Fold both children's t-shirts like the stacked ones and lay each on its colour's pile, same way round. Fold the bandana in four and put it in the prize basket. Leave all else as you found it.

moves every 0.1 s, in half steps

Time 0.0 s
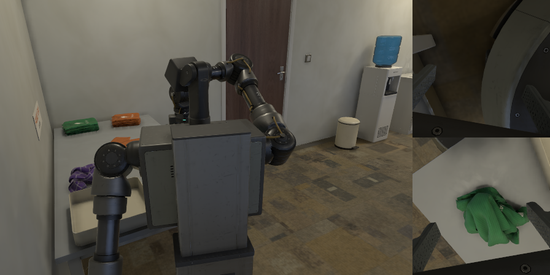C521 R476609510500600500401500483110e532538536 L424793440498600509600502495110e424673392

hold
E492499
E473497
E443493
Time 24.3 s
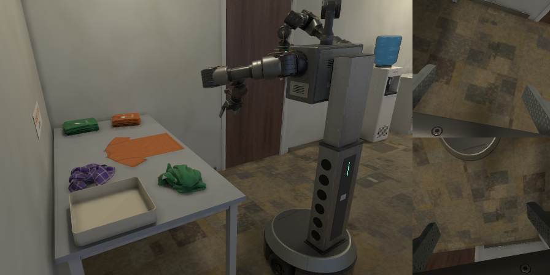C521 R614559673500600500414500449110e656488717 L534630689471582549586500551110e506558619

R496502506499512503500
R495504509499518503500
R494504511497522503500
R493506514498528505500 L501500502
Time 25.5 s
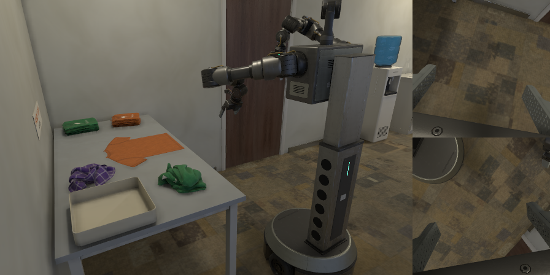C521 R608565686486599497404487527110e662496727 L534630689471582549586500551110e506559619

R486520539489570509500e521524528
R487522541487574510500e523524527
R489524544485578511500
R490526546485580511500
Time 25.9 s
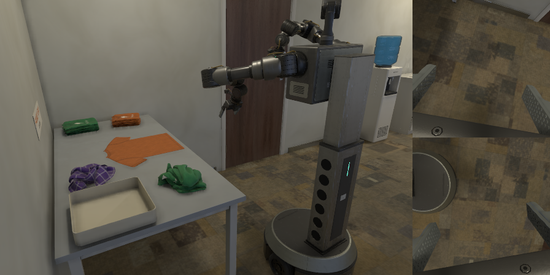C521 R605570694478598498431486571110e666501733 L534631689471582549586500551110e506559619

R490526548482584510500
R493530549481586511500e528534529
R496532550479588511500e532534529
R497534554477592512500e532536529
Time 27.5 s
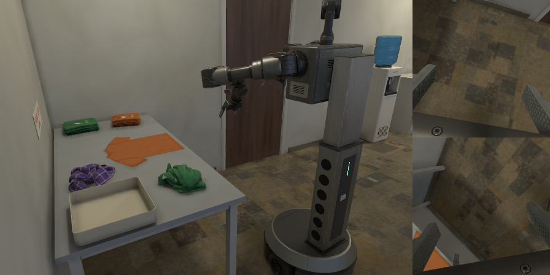C521 R613601735457588519584547472110e694533751 L534631689471582549586500551110e506559619

R537546545470590522500e538534507
R539546544472588521500
R540544542473584523500
R543542538473582523500
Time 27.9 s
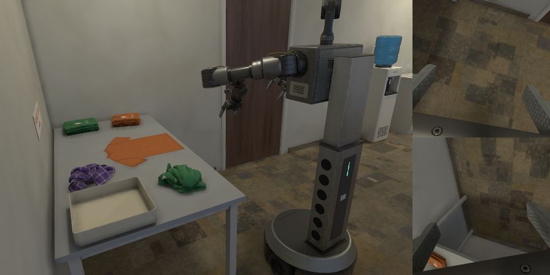C521 R621610744458586528545546424110e702541752 L534631689471582549586500551110e506559619

R544540535475580522500e538530503
R545540533476576521500e536524502
R543538529479572522500e535526500
R542536527482568523500e537528499
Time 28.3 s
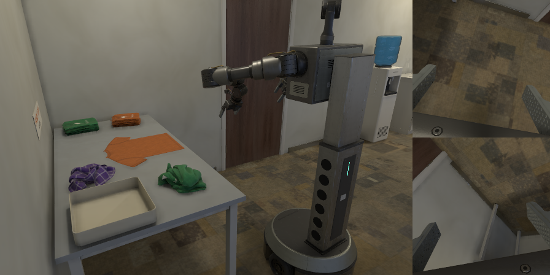C521 R629617750461585535494536407110e709547752 L534631689471582549586500551110e506559619

R543532525482566523500e533524495 L500498500
R543532523483562521500e530518498
R542530521485556520500
R538526518486552519500
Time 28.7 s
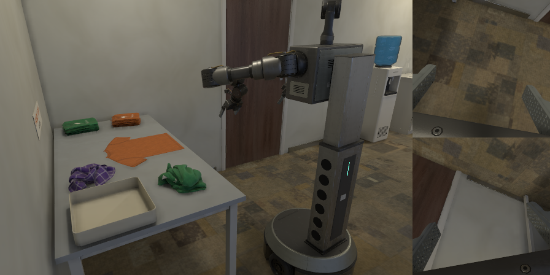C521 R638624754464584541452522415110e716551751 L534630689471582549586500551110e506558619

R537524514488548518500
R534522513490544517500
R533520512492540517500
R530516509493536514500e516506497
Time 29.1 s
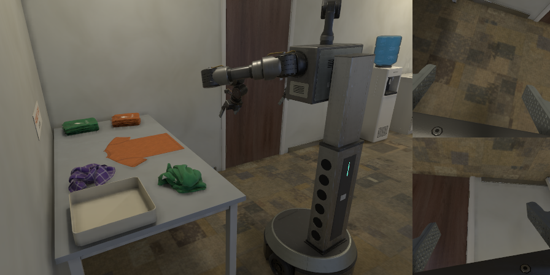C521 R645628757468583546427509432110e721555750 L534630689471582549586500551110e506558619

R525514507494530511500e510504498
R520512506496526511500e510506498
R518510505495520509500e514506496
R515508504497516508500
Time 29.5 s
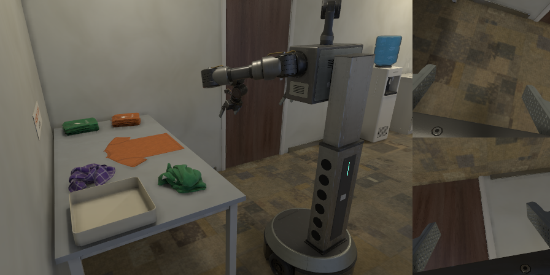C521 R648630758470582548417502445110e723556750 L534630689471582549586500551110e506558619

R511506504498512505500
R507504501
hold
hold
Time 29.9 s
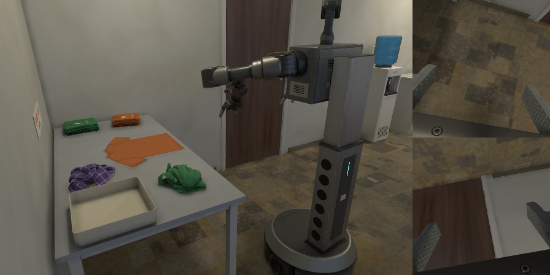C521 R650631758470582549414500448110e725557749 L534630689471582549586500551110e506558619

hold
E501500
E513502
E536507
E568514
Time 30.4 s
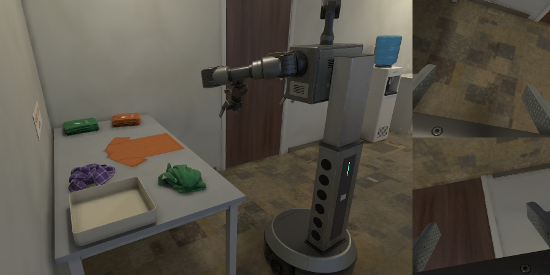C521 R650631758470582549414500448110e725557749 L534630689471582549586500551110e506558619

E601521
E630526
E649530
E660532
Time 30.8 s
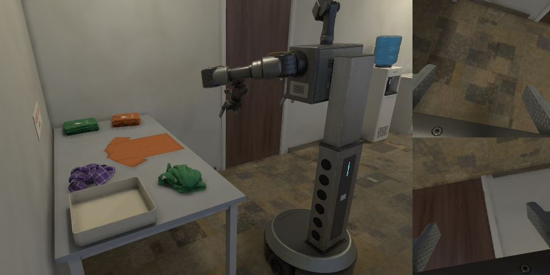C521 R650631758470582549414500448110e725557749 L534630689471582549586500551110e506558619

L500500500502500500500 E659532
E648530
E627526
E599520
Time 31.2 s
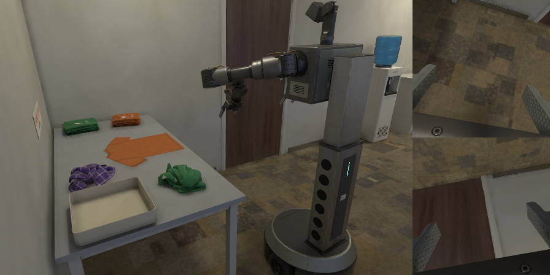C521 R650631758470582549414500448110e725557749 L534630689471582549586500551110e506559619

E563513
hold
hold
hold
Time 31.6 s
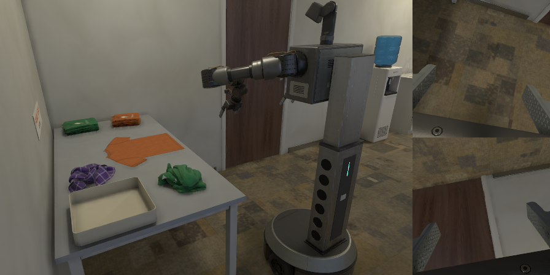C521 R650631758470582549414500448110e725557749 L534630689471582549586500551110e506559619

hold
hold
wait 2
B505500500
B516500500
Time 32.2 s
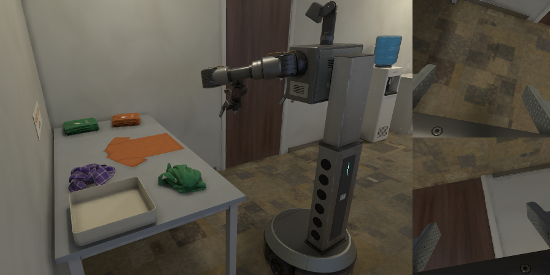C521 R649630759470582549414500448110e724557750 L533630690470582550586500551110e506559619

B531500500
B545500499
B556500499
B561500499
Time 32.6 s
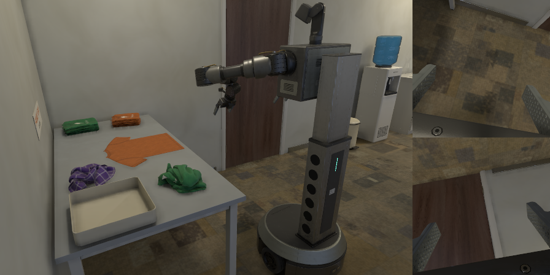C521 R639631776470582549414500448110e716557764 L523630707471582549586500551110e497559634

B563500499
B560500499
B555500499
B545500499
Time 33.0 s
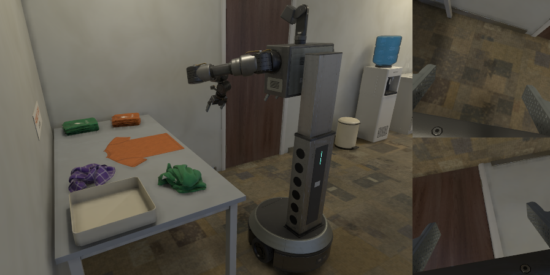C521 R628631795471582549414500449110e703557785 L512631726471582549586500551110e485559655

B533500499
B517500500
B507500503
B507500509
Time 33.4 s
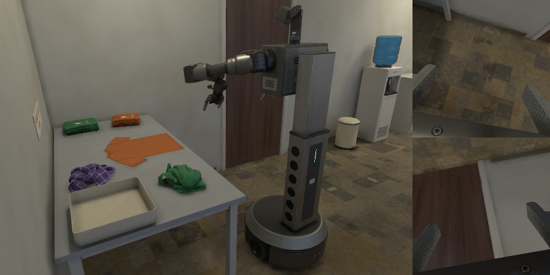C521 R623631803470582549414500448110e699557793 L507631734471582549586500551110e480559663

B515500518
B524501528
R489508509 L491508508 B532501536
B539501544
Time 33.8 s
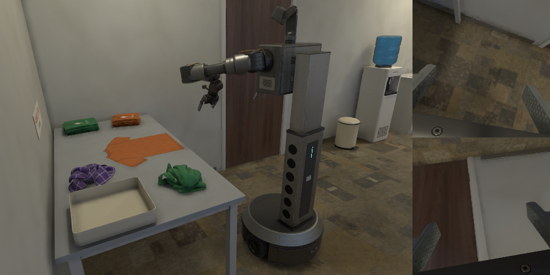C521 R605631811466582547419500441110e683557805 L495631732466582547581500558110e475559659

L498500497 B546502550
B552503559
R497498499 B557503565
B562504569
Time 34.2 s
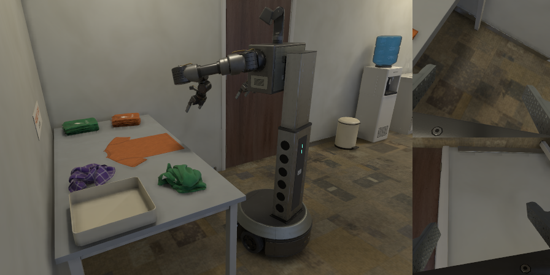C521 R565630821459582540430500428110e646557828 L471630724459582540570500572110e464559650

B568505576
R496502499 L496504499 B570505578
L497502497 B572505580
L499500496500498500500 B573506582
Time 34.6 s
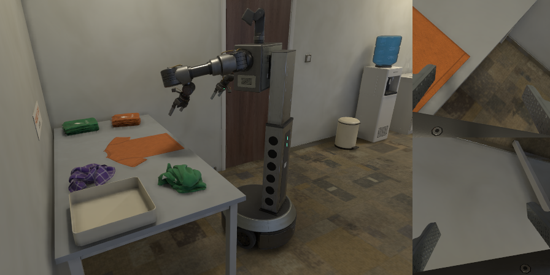C521 R510631824451582529449500414110e589557849 L441630708451582530552500586110e451559635

L501498496 B575506586
B574506583
B574506582
B572506580
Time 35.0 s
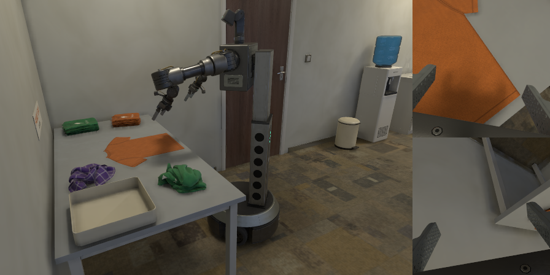C521 R460631815446582518468500405110e523557857 L418631687446582518531500595110e443559616

B569505576
B564505570
B560504566
B556504562
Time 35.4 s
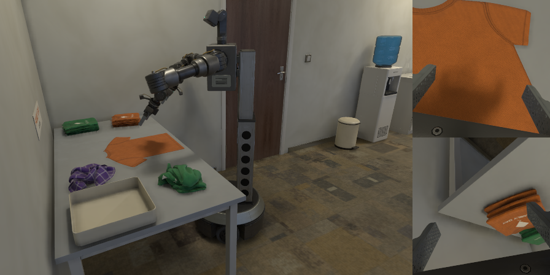C521 R409631794443582505491500400110e466557850 L397631659443582505508500600110e438559598

B549503553
L502498501 B543503548
B536502539
B528502531
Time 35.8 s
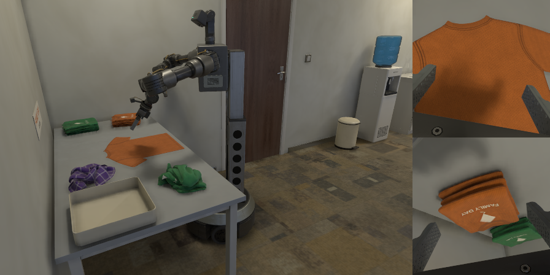C521 R382631776443582497505500400110e428557839 L389631641443582497495500600110e438559585

R505498503 L503498504 B520501521
L503498504500502500500 B512501512
R506498506 L502496505
hold
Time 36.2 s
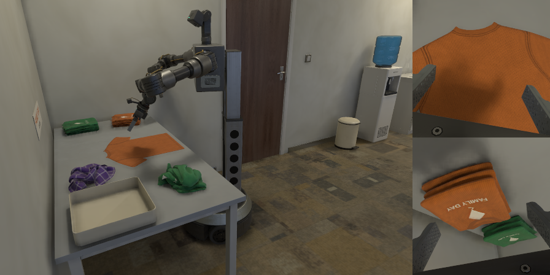C521 R376631773443582496508500400110e418557835 L386631638443582496493500600110e437559582

L504498502
hold
hold
hold
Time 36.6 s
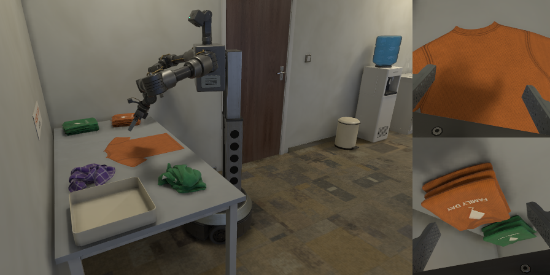C521 R376631772443582496508500400110e418557836 L387631638443582496492500600110e437559582

hold
hold
R508504493508488498460 L495502509501498498460 B500500500
R514508483518476496460 L489508517501498498460
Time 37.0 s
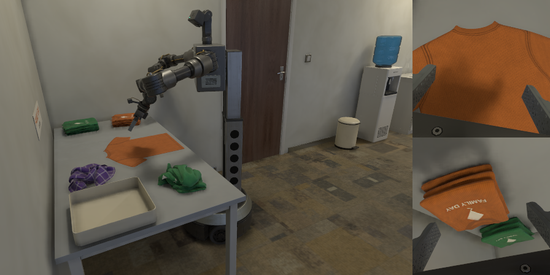C521 R377631772444582495513503401110e418557835 L386631639443582496492500600110e437559582

R518512476521468495460 L483512523502496496460
R516512475521468495460e476488469 L482514520
R517512477521468495460e475480466 L483512523502496496460
R517508477521468495460e474474460 L486510522500496496460
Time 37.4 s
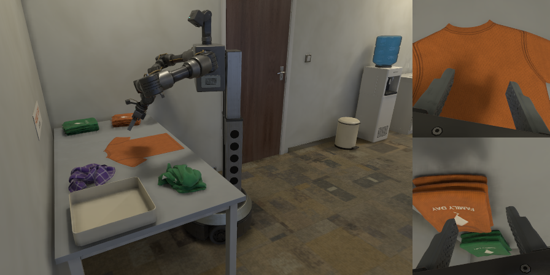C521 R381634767447585496534517408055e413555829 L383633643445584495489499599059e433560587

R520510477521468495471e475480463 L486510522500496496471
R519510478521468495500e476480461 L484510521501496498500
R519512478519468495500e480482462 L484512521501496498500
R517510477519468495500 L483510523502496496500
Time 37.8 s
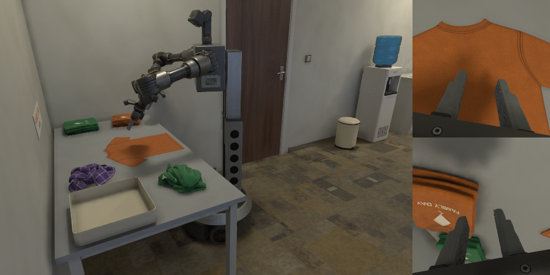C521 R384636762451587496554527420033e408551822 L380636647447585494486499599037e429561593

R520512477519466495500 L486510522502496496500
R519512478519466495500e484490464 L483510523502496496500
R517512477519466495500e479480459 L484512521502496496500
R515510476518466496500e481482460 L483510523502496496500
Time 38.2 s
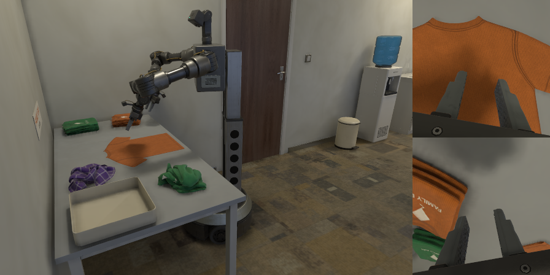C521 R387638759455589496570533436033e405549815 L377637651450586494484498599037e425563598

R518510476516466495500 L484512521499496497500
R520510477516466495500 L484510521499496497500
R519512478517466494500 L486510522501496498500
R519512478517466494500 L485510524502496496500
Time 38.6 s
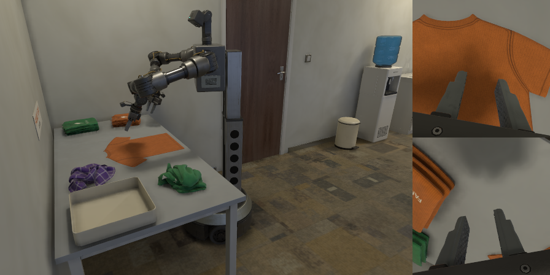C521 R391640753459591497585537462033e402548808 L373640656452587492481498598037e422564603

R517510477515466494500 L484510521502496496500
R520510477515466494500 L484510521502496496500
R519510478515466494500 L484510521501496498500
R520510477515464494500 L485510524499496497500
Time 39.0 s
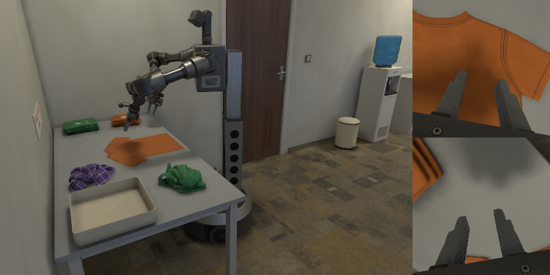C521 R395642749464593497592536487033e401549802 L370642660454588492478498598037e420565609

R517512477515464494500 L483510523499496497500
R517512477514464496500e493498467 L483510523502496496500
R519512478514464496500e493498467 L483512523502496496500
R519510478512464495500 L487512520502496496500
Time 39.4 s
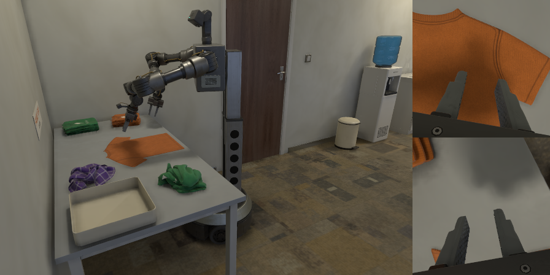C521 R398644745467594497594533510033e399549796 L367644664456589491475498597037e417566615

R520510477513464493500 L486512522501496498500
R517510477513464493500 L483510523501496498500
R518512476513464493500 L482510524499496497500
R517512477512464495500 L484510521500496496500
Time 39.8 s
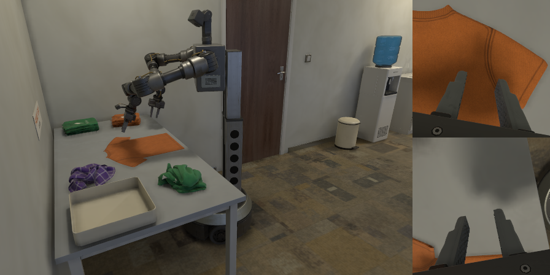C521 R401646740472596498589527535033e399551790 L364646668458590490473498596037e415568621

R520512477510464494500 L486510522502496496500
R519510478510464494500 L484510521501496498500
R518510476510464494500 L486510522501496498500
R517510477510462494500 L484510521499496497500
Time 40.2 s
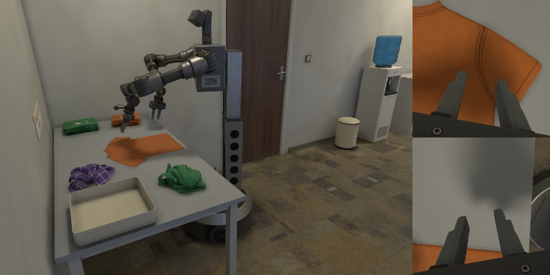C521 R405649736476597498579521558033e398552785 L361649673460591490470498595037e414569627

R519512478510462494500 L483510523501496498500
R519510478507464495500 L483510523501496498500
R519510478507464495500 L484512521502496496500e491498536
R520510477507462495500 L486512522500496496500
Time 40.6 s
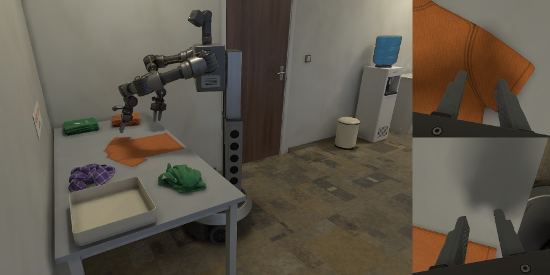C521 R408651731480598498559513579033e398553780 L357651677463592489467498594037e413569634

R519512478508462493500e500500470 L484510521499496497500
R518512476508462493500 L485510524501496498500
R515510476506464494500 L484510521501496498500
R520510477506464494500 L484510521499496497500
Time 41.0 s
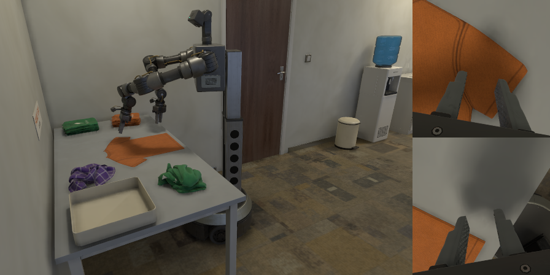C521 R412653726485599499538507592033e398554774 L354653682465593488464499593037e412569642

R519510478506464494500e504516480 L483510523499496497500
R519512478506462494500e504518480 L485512524501496498500
R519512478506462494500 L484512521501494498500
R517510477504462493500 L484512521500494496500
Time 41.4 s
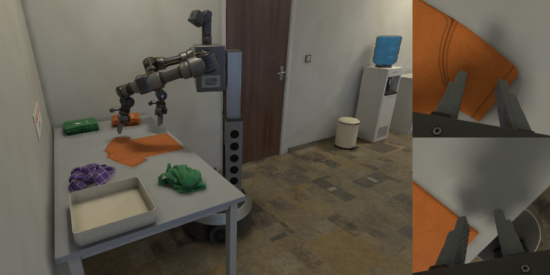C521 R416656722490599500513502599033e399557770 L351656686467594487461499592037e412570651

R518510476503462495500 L483510523
R519510478503462495500 L485510524501496498500
R519512478503462495500 L485510524501496498500
R518510476504462493500 L479508525501496498500
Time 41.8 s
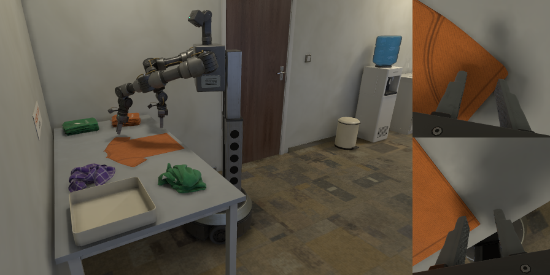C521 R419658717494600499487500599033e400558765 L348658690470594486459500591037e413570662

R518512476504462493500 L467500530502496501500e522500601
R517510477501462494500 L478506527500498500500e528500602
R518510480501464494500 L491518525e522510560
R515510481501468494500 L496520516499498497500e510522503
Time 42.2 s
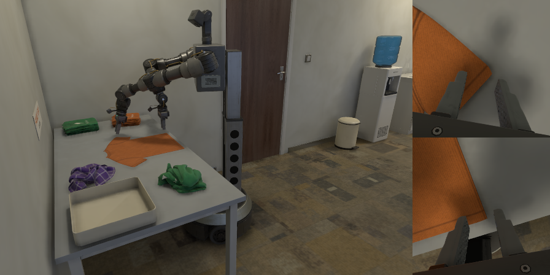C521 R422660713498600500463499593033e401559760 L344660697470595486458500591037e417571679

R513508484500476496500 L496510503498494495500e499522477
hold
hold
hold
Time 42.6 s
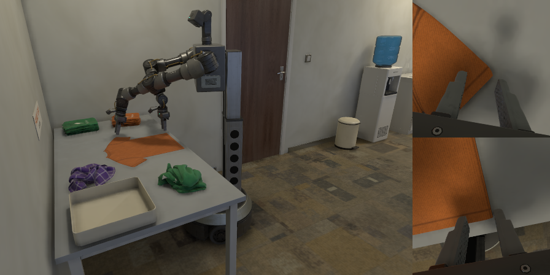C521 R423661712500600500455500589033e401560759 L344661696473595485455501589037e417573677

hold
hold
R499500497
R499500497 L499500497
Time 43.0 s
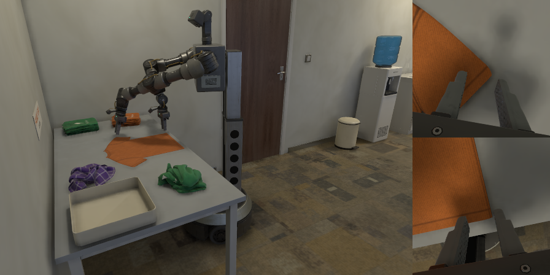C521 R423661712500600500455500589033e401560759 L344661696473595485455501589037e417573677

hold
L500500500
hold
hold
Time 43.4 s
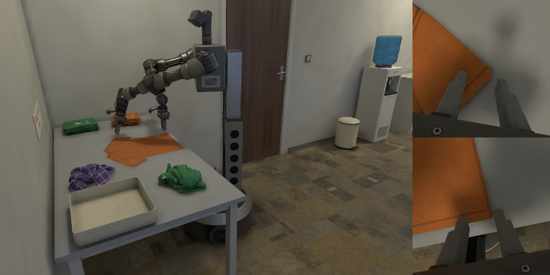C521 R423661712500600500455500590033e401560759 L344661696473595485455501589037e417573677

R500522504 L494520503502500501500
R500542512 L487542507
R501544514 L495546502500498500500
R500522509 L499526497498498499500
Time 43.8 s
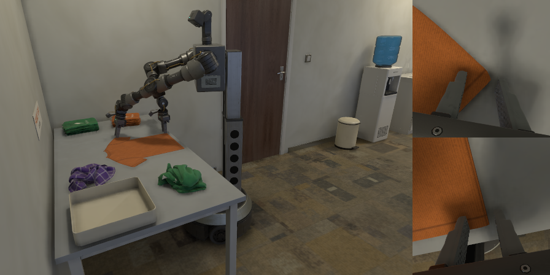C521 R423667713500600500455500590033e402564760 L342667696473595485455501589037e420579677

hold
R501500498502500501500
hold
hold
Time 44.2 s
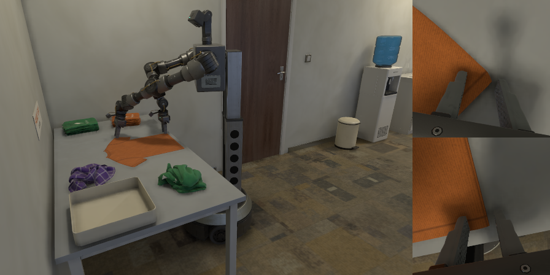C521 R424668713500600500455499589033e402565759 L342667696473595485455501589037e420580677

hold
hold
R499498502 L501500503
hold
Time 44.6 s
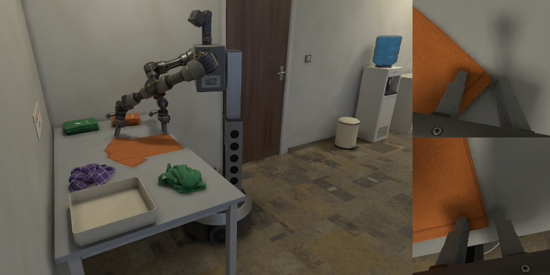C521 R423667713500600500455499589033e402565759 L342667696473595485455501589037e420580677

L501500503
R502500501
hold
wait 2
R500502500 L500502500
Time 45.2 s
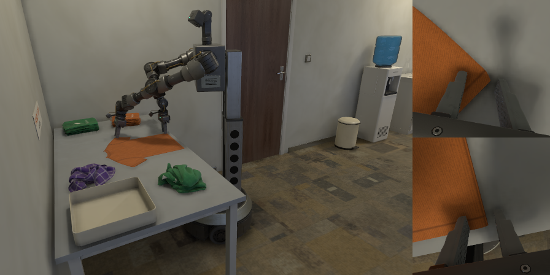C521 R424667714500600500455499589033e402565760 L342667697473595485455501589037e420580678

R500504500 L498506499
R500506500 L498508499
R500506500
R500506500 L501504498
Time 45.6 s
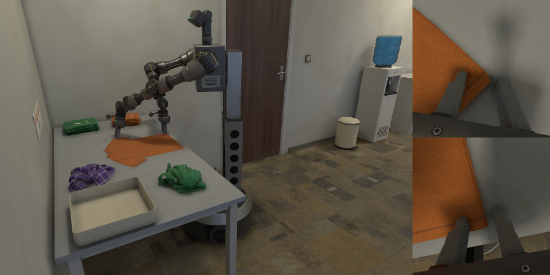C521 R423668714500600500455499589033e402565760 L342668696473595485455501589037e421582678

L501506498
hold
R500502500
hold
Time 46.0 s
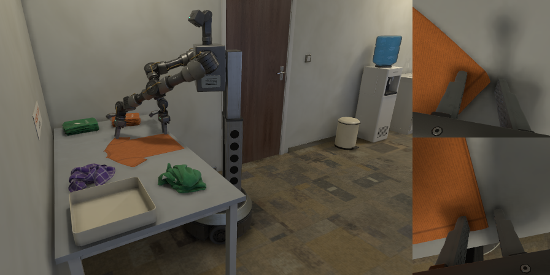C521 R424669714500600500455499589033e403566760 L342668696472595485455501589037e422582678

hold
hold
L501506498499500502500
R500504500 L501506498497500505500
